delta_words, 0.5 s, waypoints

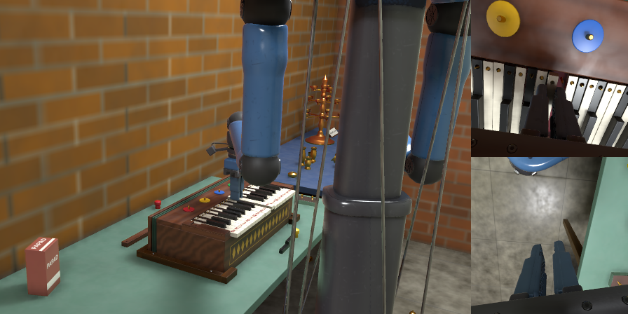R 432 491 1555, 0 100 0, -98 0 21, 15. L 25 540 1505, -1 100 0, 47 0 88, 10. Base. Camera 677, 1 27 96, 100 -4 0

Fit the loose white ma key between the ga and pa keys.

R right 0 L left 1 down 3 near 1 tipaway 1 cw 1 tipleft 1 close 10 B500500500
